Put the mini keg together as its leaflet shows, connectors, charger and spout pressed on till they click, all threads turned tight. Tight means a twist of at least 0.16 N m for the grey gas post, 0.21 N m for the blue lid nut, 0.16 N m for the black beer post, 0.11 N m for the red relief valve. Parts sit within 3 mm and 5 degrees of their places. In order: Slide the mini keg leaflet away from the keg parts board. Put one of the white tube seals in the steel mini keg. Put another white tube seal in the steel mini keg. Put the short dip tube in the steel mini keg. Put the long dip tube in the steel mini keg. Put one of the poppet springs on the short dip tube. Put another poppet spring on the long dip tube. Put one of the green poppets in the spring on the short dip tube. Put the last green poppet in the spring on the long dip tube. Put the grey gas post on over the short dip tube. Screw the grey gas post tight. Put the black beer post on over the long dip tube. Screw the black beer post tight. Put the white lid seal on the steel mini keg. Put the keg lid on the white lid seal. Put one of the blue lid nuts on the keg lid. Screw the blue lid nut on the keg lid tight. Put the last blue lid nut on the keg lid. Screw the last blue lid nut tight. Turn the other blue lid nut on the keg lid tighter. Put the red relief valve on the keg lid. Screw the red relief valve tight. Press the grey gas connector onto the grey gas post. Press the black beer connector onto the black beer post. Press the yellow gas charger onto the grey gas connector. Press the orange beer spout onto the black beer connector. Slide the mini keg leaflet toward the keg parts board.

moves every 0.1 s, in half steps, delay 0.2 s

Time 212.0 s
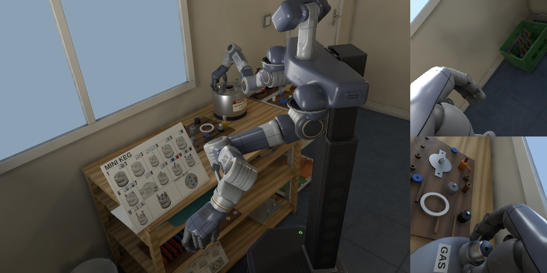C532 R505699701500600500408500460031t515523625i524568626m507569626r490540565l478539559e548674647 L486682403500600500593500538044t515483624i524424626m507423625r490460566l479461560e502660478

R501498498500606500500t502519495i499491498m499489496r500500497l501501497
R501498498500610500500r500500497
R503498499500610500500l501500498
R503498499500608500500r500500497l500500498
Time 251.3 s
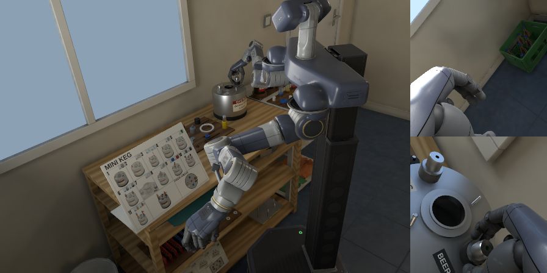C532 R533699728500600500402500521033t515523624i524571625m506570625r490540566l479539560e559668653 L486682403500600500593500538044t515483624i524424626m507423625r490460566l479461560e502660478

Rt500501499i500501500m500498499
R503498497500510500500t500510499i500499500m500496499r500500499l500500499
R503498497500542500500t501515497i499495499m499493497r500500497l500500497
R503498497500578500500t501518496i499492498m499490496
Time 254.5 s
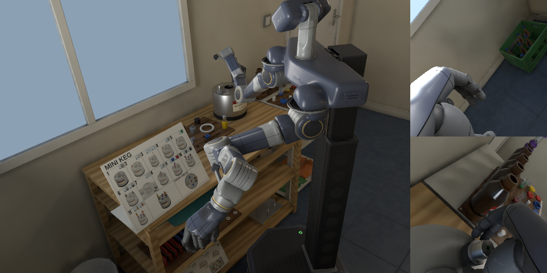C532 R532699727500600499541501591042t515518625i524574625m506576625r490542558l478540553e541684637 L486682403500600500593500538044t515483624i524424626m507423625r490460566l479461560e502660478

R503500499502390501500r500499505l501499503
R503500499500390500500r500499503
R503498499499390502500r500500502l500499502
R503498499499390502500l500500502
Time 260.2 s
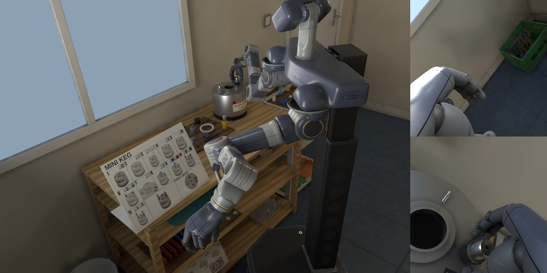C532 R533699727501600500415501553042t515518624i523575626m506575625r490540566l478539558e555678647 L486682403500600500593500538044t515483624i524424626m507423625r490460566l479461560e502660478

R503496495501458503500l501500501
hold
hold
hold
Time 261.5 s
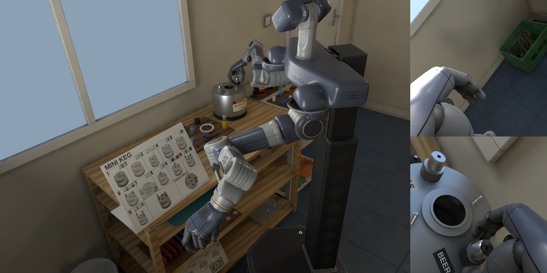C532 R533699727500600500402500520039t515520624i523574626m506574625r490540566l479539560e559668653 L486682403500600500593500538044t515483624i524424626m507423625r490460566l479461560e502660478

R503498499500504500500t500504500i500495500m500495500
R501498498500504500500t500499500i500497500m501500500
R501498498500506500500t501506499i500497499m500498499r500500499l500500499
R503498499500512500500t501514497i499495498m500495498r500500497l500500497
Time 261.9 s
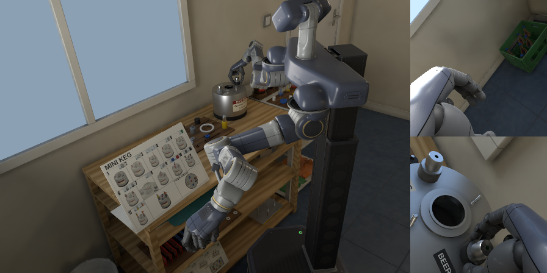C532 R533699727500600500403500523031t515522625i524568626m506569626r490540566l479539560e559669652 L486682403500600500593500538044t515483624i524424626m507423625r490460566l479461560e502660478

R503498499500544500500t502519495i499493498m499492497
R503498499500580500500r500500497l501500497
R501498498500600500500i499491498m500491497r500500497l501501498
R501498498500606500500r500500497l501501498
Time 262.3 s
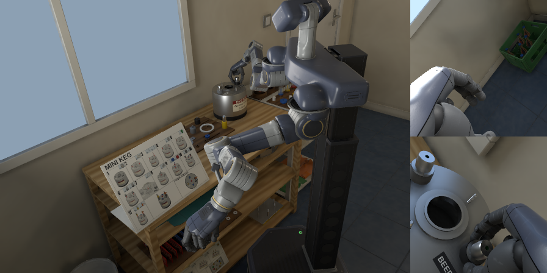C532 R533699727500600500411500546029t515525624i524568625m506569625r490540563l479539557e555678647 L486682403500600500593500538044t515483624i524424626m507423625r490460566l479461560e502660478

R503498499500608500500r500500497l500500498
R503498499500610500500r500500497l500500498
R503498499501610498500
R502496496501610498500t502517496r500501498l500501498
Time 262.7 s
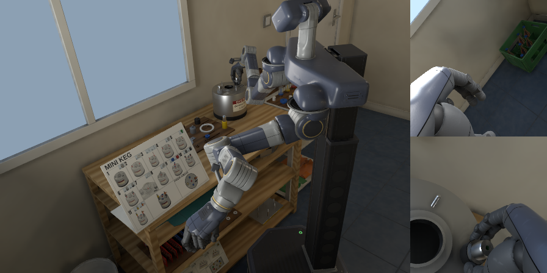C532 R532699727499600500481500598029t515525624i524568625m507569625r490540559l479540554e548687637 L486682403500600500593500538044t515483624i524424626m507423625r490460566l479461560e502660478

R502496496498610499500
R503498499498610499500
R503496497501604498500r499501499l500501499
R502496496501596498500
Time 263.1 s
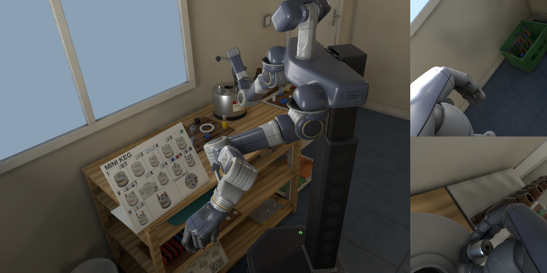C532 R532699727499600500551501586029t515525624i524568625m507569625r491541558l479541552e538681638 L486682403500600500593500537044t515483624i524424626m507423625r490460566l479461560e502660478

R502496496500574500500
R503496497500538500500r500501499
hold
hold
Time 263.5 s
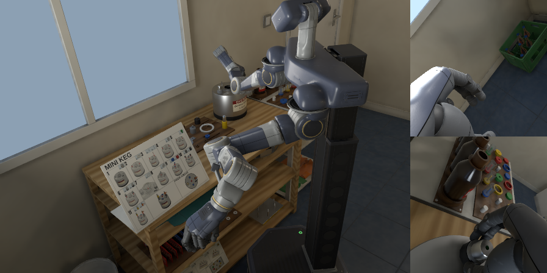C532 R533699728500600500592500540029t515525624i524567625m507569625r490541557l478542551e533668644 L486682403500600500593500537044t515483624i524424626m507423625r490460566l479461560e502660478

hold
R502496496500498500500t501510498i499495499m500495499
R502496496500496500500t500501500i500499500m500499500
R502496496500494500500t500499500i500501500m500501500
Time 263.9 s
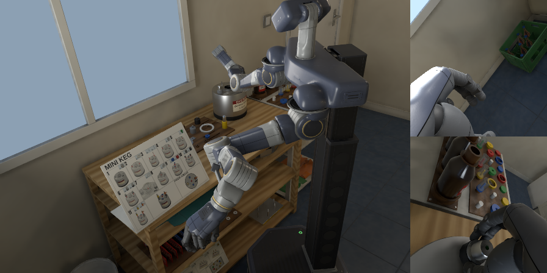C532 R533699728500600500592500540029t515524624i524568626m507569625r490542556l478542551e533668644 L486682403500600500593500538044t515483624i524424626m507423625r490460566l479461560e502660478

R502496496500486500500t500498500i500503500m500503500
R502498496499454502500t500497500i500504500m500504500
R503500499499422502500t499495500i500506500m500505500r500499502l500499501
R503500499500402500500i500504500m500503500r500499504l501498503e536574464
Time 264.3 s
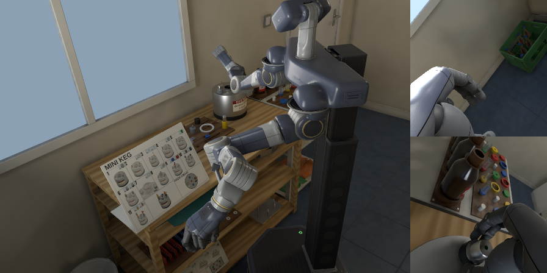C532 R532699727500600500584500555035t515522625i524571626m507572626r490542556l478542551e534673642 L486682403500600500593500538044t515483624i524424626m507423625r490460566l479461560e502660478

R503498499502394501500t500498500l501498506
R503498497502392501500r500499506l500500504
R503498497500390500500l500499502
R503498499500390500500r500500504l500500502
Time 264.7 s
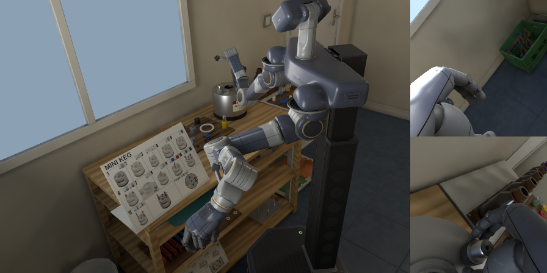C532 R532699727500600500511500599042t515518625i524575626m507575626r490540562l478540556e543686636 L486682403500600500593500538044t515483624i524424626m507423625r490460566l479461560e502660478

R503498499501390503500r500500502
R503498499499390502500r500500502l500500502
R503498499499390502500
R503498499499394502500l500500501
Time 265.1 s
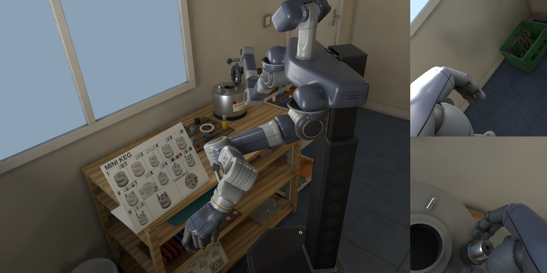C532 R533699727501600500442501582042t515518625i524575626m507575626r490540565l478540558e551684641 L486682403500600500593500538044t515483624i524424626m507423625r490460566l479461560e502660478

R503498499499402502500
R503496499498420504500l501500501
R503496497501458503500
hold
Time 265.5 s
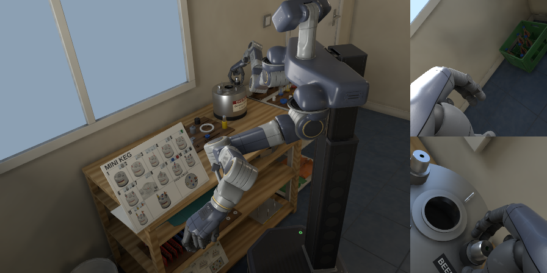C532 R533699728500600500402500520042t515518625i524575626m507575626r490540566l479539559e558669652 L486682403500600500593500537044t515483624i524424626m507423625r490460566l479461560e502660478

hold
R501496498499500502500
R501498498
hold
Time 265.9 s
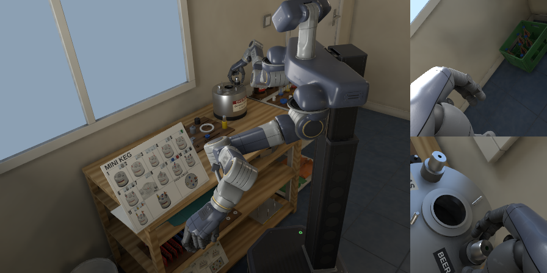C532 R533699727499600500402499518042t515518625i524575626m507575626r490540566l479539560e559668653 L486683403500600500593500538044t515483624i524424626m507423625r490460566l479461560e502660478

Rt500506500i500494500m500494500
R503498499500502500500
R501498498500504500500t500505500i500494500m500494500
R501498498500506500500i500494500m500494500
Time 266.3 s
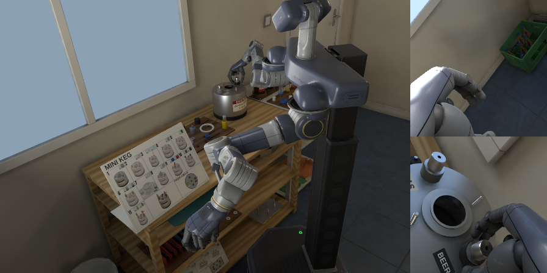C532 R533699727499600500402499519034t515522625i524571626m507571626r490540566l479539560e559668653 L486682403500600500593500538044t515483624i524424626m507423625r490460566l479461560e502660478

R502498496500506500500t500500499i500494500m499499500
R503498497500504500500t500504499i499497499m499498499
R503498497500504500500t501515497i499494498m499493497r500500498l500500499
R503498499500504500500t502523494i498491497m500489496r500500497l500500497
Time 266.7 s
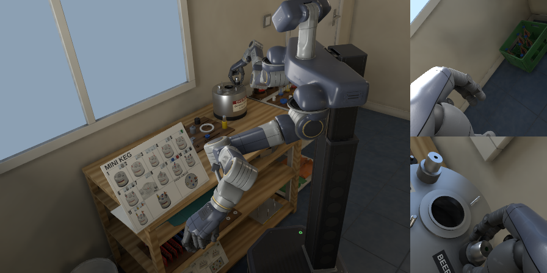C532 R532699727499600500403499523031t515522624i524567626m506569626r490540566l479539560e558669652 L486682403500600500593500538044t515483624i524424626m507423625r490460566l479461560e502660478

R503496499500518500500i498490497
R503496499500552500500i498490497r500500497l501500497
R503498499500580500500r500500497
R503496499501590498500t502522494i498489497m500489496l501501498
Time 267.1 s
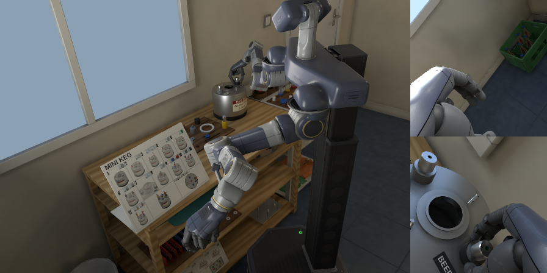C532 R532699727500600500412500548028t515525624i524567625m506568625r490540562l479539556e557675649 L486682403500600500593500538044t515483624i524424626m507423625r490460566l479461560e502660478

R503496499500592500500t503524492i498487496m499487495r500500497l500500498
R503498497500592500500t503527492i498486496m499486495l500500498
R503496497500576500500t504528491r500501497l500500498
R503496499500542500500i498485495m500485494l500501498
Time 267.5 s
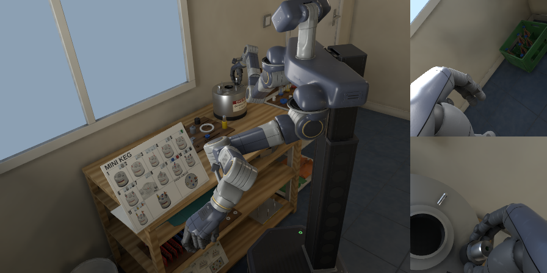C532 R532699727500600500462500593027t515525624i524567625m506568625r490540559l479540554e550686639 L486682403500600500593500538044t515483624i524424626m507423625r490460566l479461560e502660478

hold
Rr499501499l500501499
hold
R503496497500508500500
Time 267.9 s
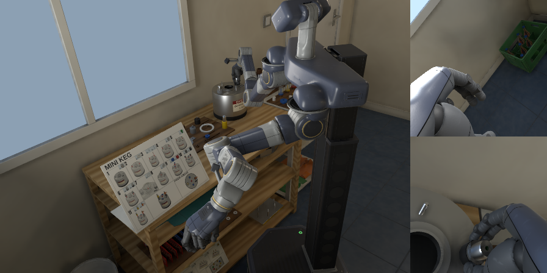C532 R532699727500600500473500596027t515525624i525566625m506568625r490541557l479541552e548687637 L486682403500600500593500537044t515483624i524424626m507423625r490460566l479461560e502660478

R503496497500528500500r500501499l500501499
R503496497500542500500
R502496496500544500500
R503496497500540500500
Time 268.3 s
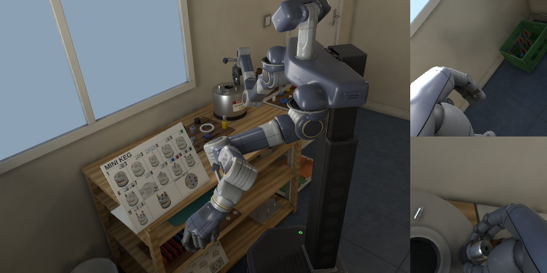C532 R532699727500600500491500600027t515525624i525566625m506568625r490542556l478542551e546687636 L486682403500600500593500538044t515483624i524424626m507423625r490460566l479461560e502660478

R503496497500536500500
R503496497500536500500
R503496497500538500500
R503496497500538500500
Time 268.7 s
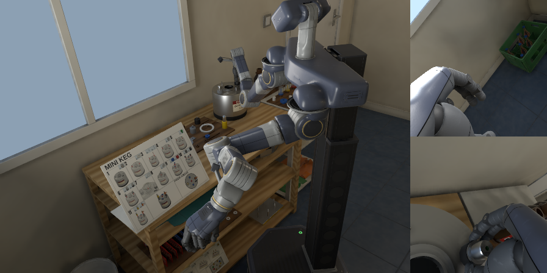C532 R532699728499600500523500597027t512525624i525566625m507568625r490542556l478542551e543687636 L486682403500600500593500538044t515483624i524424626m507423625r490460566l479461560e502660478

R504496495501538498500t508528491r500501499
R504496495501532498500
R506496496500518500500
Rt511528491
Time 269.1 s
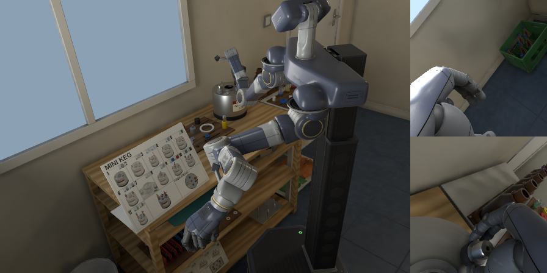C532 R532699728500600501545499589027t510525624i525565625m507568625r490543556l478542551e540684636 L486682403500600500593500538044t515483624i524424626m507423625r490460566l479461560e502660478

hold
hold
R503496497500500500500
Rt512528490i496486495
